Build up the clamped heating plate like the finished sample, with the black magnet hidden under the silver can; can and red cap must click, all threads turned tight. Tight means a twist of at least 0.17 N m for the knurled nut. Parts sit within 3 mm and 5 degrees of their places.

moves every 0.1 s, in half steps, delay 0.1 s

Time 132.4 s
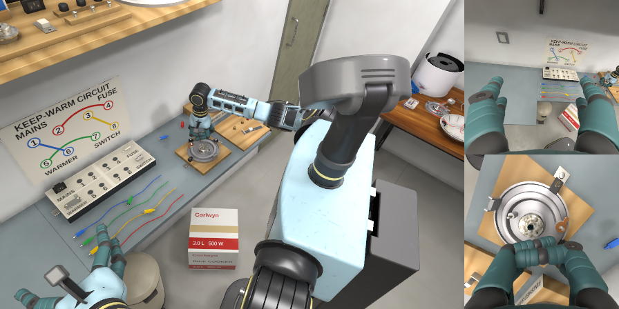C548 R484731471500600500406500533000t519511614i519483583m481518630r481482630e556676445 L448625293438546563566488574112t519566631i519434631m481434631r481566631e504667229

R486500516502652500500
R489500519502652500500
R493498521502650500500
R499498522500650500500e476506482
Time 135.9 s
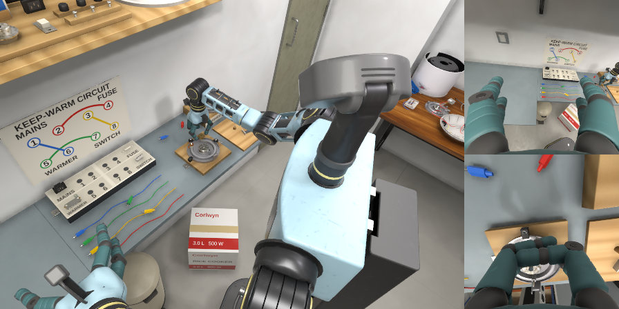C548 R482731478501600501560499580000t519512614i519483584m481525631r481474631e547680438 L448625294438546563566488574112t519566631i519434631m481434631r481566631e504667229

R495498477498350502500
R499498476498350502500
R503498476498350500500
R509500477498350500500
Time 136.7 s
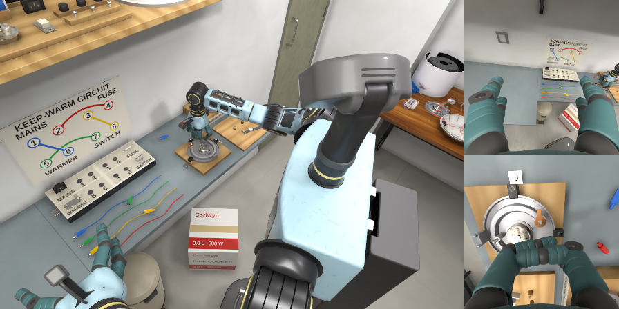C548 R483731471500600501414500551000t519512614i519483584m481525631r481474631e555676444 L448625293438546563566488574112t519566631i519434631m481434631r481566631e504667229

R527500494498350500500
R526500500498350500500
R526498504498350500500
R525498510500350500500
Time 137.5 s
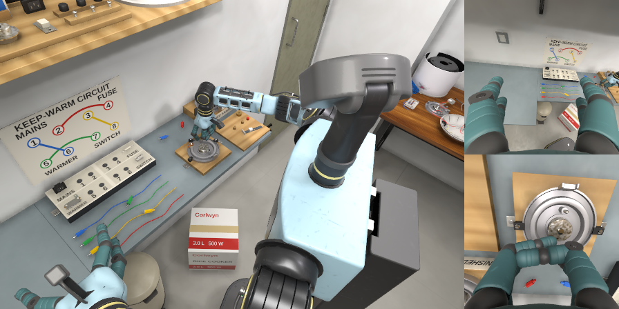C548 R490731473500600500458500409000t519512614i519483584m481525631r481474631e563669452 L448625294438546563566488574112t519566631i519434631m481434631r481566631e504667229

R505500523500350500500
R501498522500350500500
R497498522500348500500
R491498521500348500500
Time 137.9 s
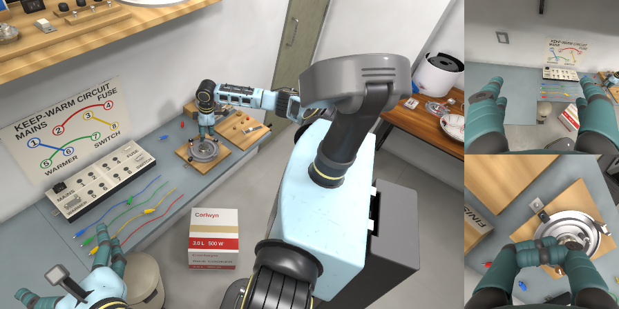C548 R490731477500600500538500408000t519512614i519483584m481525631r481474631e562666454 L448625294438546563566488574112t519566631i519434631m481434631r481566631e504667229

R488498516500356500500
R488500510500396502500
R495498505502440502500
R500498502
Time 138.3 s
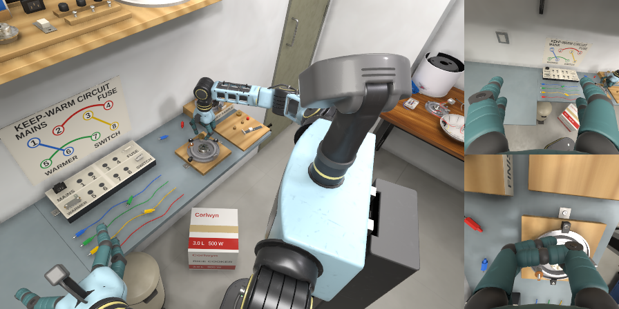C548 R488731479500600500586500449000t519512614i519483584m481525631r481474631e559664454 L448625294438546563566488574112t519566631i519434631m481434631r481566631e504667229

hold
R502498498500498500500
hold
hold
R502500500m500491502r500510501
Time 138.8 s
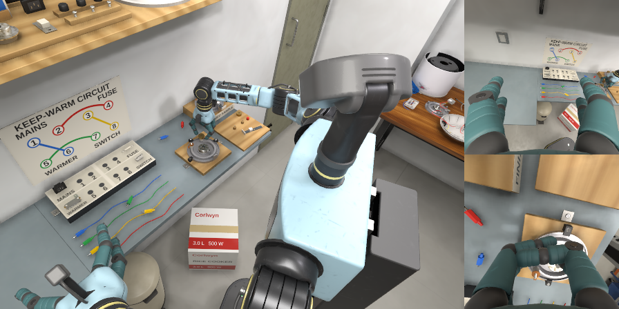C548 R488731480500600500588500452000t519512614i519483584m481525631r481474631e560664454 L448625294438546563566488574112t519566631i519434631m481434631r481566631e504667229

Rm500481494r500520494
Rm500481494
Rm500481493r500519493
Rm500481492r500519492
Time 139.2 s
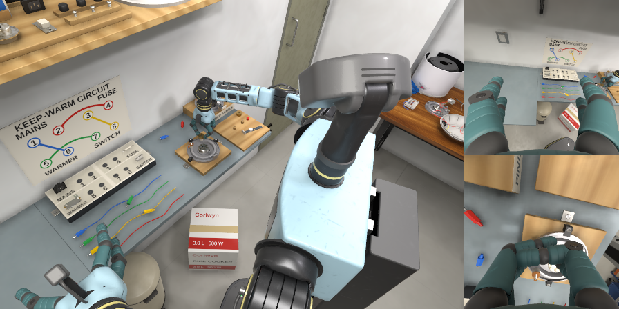C548 R488731480500600500588500452000t519512614i519483584m481518630r481482630e560664454 L448625294438546563566488574112t519566631i519434631m481434631r481566631e504667229

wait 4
R507496493500544500500
R512496488500588500500
R515496482500624500500
R515498480500636500500
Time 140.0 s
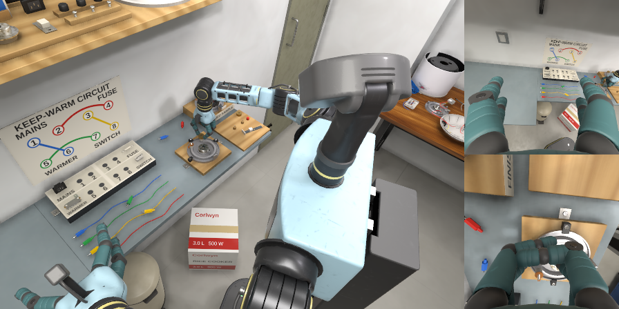C548 R489731479500600500571500430000t519512614i519483584m481518630r481483630e561665454 L448625294438546563566488574112t519566631i519434631m481434631r481566631e504667229

R511498477500642500500
R507496477500644500500
R501496476500644500500
R498496475500644500500
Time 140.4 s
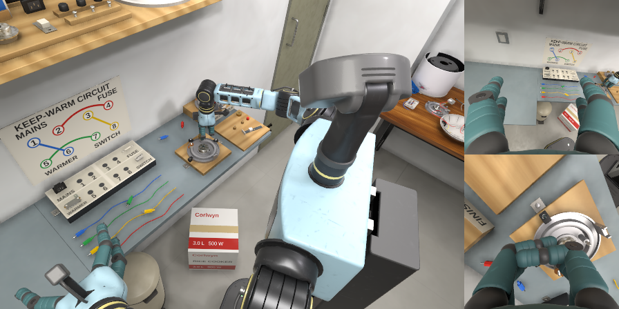C548 R491731475500600500502500400000t519512614i519483584m481518630r481483630e563667453 L448625294438546563566488574112t519566631i519434631m481434631r481566631e504667229

R493496477500644500500
R489496480500644500500
R486496482500644500500
R482496485500644500500
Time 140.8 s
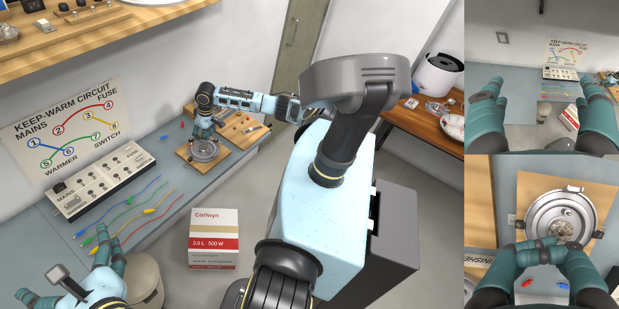C548 R489731472501600500430500429000t519512614i519483584m481518630r481483630e562671450 L448625294438546563566488574112t519566631i519434631m481434631r481566631e504667229

R481496489502644502500
R480496495502644500500e474518482
R480496499502644500500
R479496503502644500500
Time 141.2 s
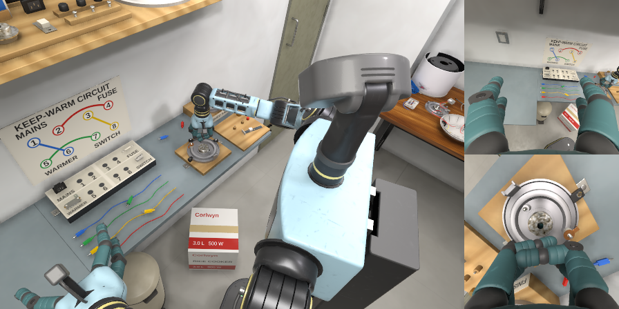C548 R486731471500600500400500500000t519512614i519483584m481518630r481483630e558674447 L448625294438546563566488574112t519566631i519434631m481434631r481566631e504667229

R481496507502644500500
R484496512502640500500
R488496512502624500500
R492496511502600500500
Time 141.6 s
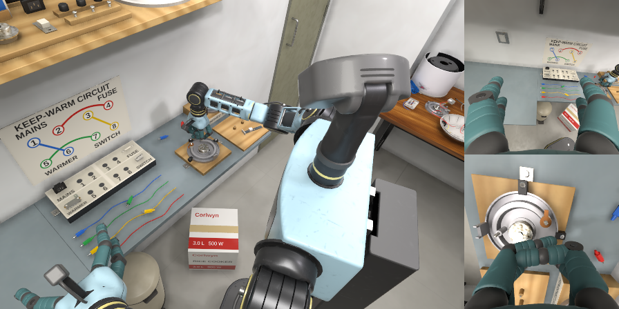C548 R482731472500600500429501571000t519512614i519483584m481518630r481483630e553677443 L448625294438546563566488574112t519566631i519434631m481434631r481566631e504667229

R497496508502570500500
R502498498500500500500
hold
hold
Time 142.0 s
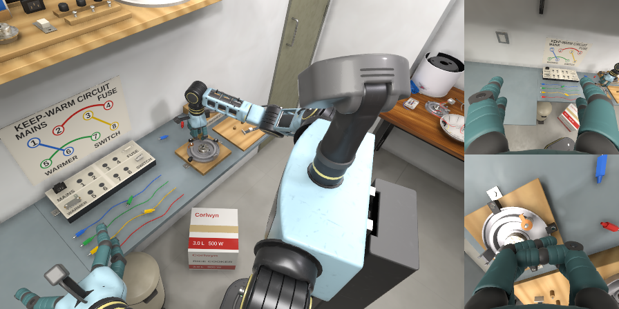C548 R482731473500600500453500588000t519512614i519483584m481518630r481483630e552677442 L448625294438546563566488574112t519566631i519434631m481434631r481566631e504667229

hold
hold
R502498498500500500500
R502498500500510500500
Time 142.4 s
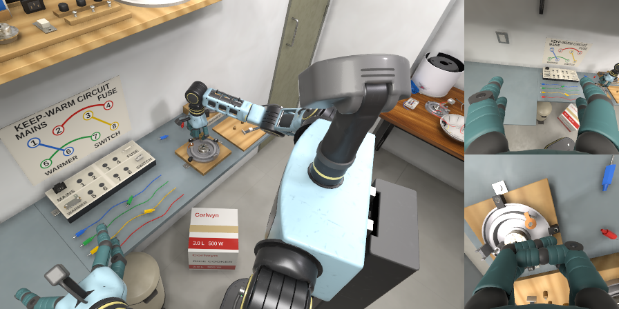C548 R482731473500600500447501585000t519512614i519483584m481518630r481483630e552677443 L448625294438546563566488574112t519566631i519434631m481434631r481566631e504667229

R502498502500520500500
R502498502500528500500
R499498504500532500500
R502498502500524500500
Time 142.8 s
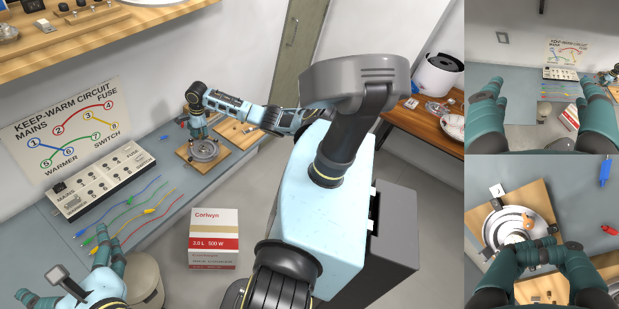C548 R481731473500600499456501590000t519512614i519483584m481518630r481483630e551678442 L448625294438546563566488574112t519566631i519434631m481434631r481566631e504667229

hold
hold
hold
hold
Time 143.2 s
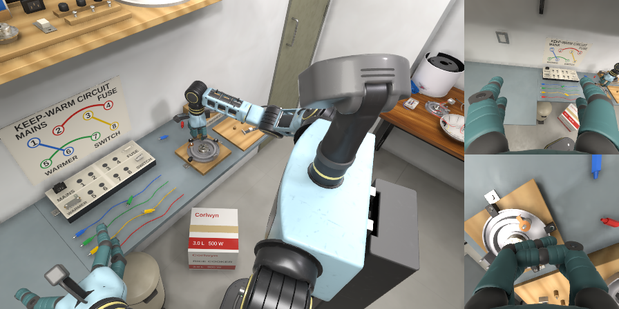C548 R481731474500600499463501593000t519512614i519483584m481517630r481483630e551678442 L448625294438546563566488574112t519566631i519434631m481434631r481566631e504667229

R502498500500512500500
R502498502500522500500
R501498504500530500500
R501496504500532500500
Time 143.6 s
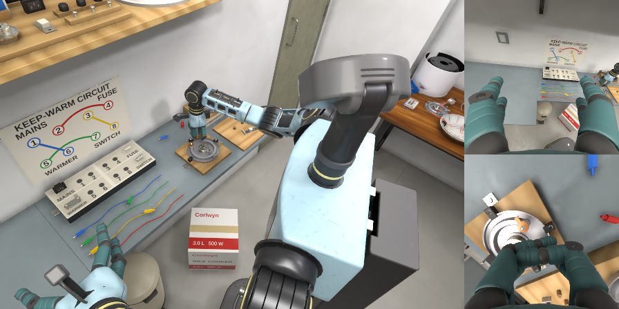C548 R481731474500600499472501596000t519512614i519483584m481517630r481483630e550678441 L448625294438546563566488574112t519566631i519434631m481434631r481566631e504667229

R502496502500524500500
hold
hold
hold
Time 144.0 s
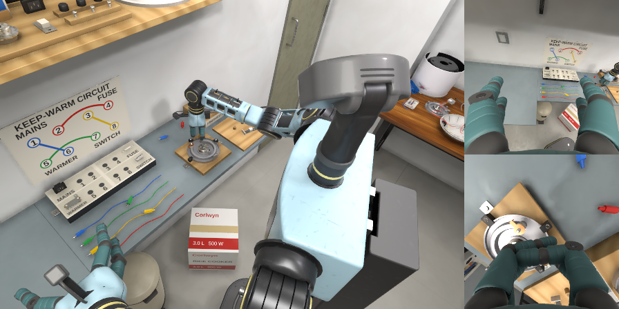C548 R481731475500600499482501598000t519512614i519483584m481517630r481483630e550678441 L448625294438546563566488574112t519566631i519434631m481434631r481566631e504667229

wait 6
R504496501500512500500
R504496503502522500500
R504496503500530500500
R503496505500532500500
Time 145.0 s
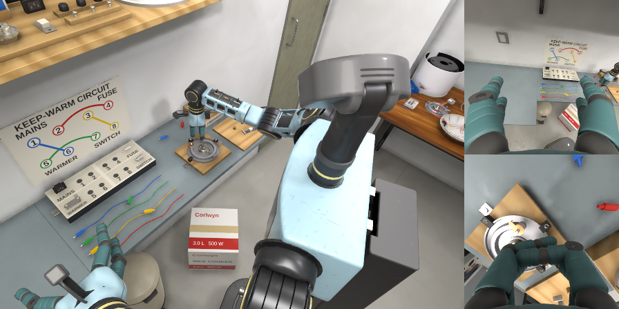C548 R481731475500600499489501599000t519512614i519483584m481517630r481483630e550678441 L448625294438546563566488574112t519566631i519434631m481434631r481566631e504667229

R504496503500524500500
hold
hold
R502496498
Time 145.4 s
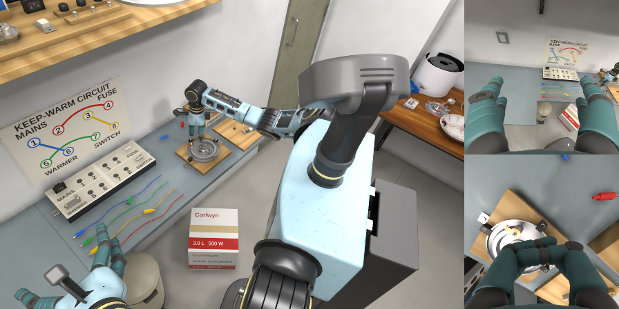C548 R481731476500600499501501600000t519512614i519483584m481517630r481483630e549679440 L448625294438546563566488574112t519566631i519434631m481434631r481566631e504667229

hold
hold
R504496501500512500500
R504496503500522500500
R504496503500530498500
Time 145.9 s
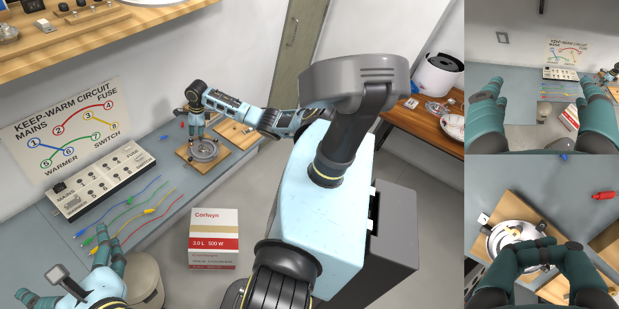C548 R481731476500600499504501600000t519512614i519483584m481517630r481483630e549679440 L448625294438546563566488574112t519566631i519434631m481434631r481566631e504667229

R503496505500532498500
hold
R504496501500514500500
hold
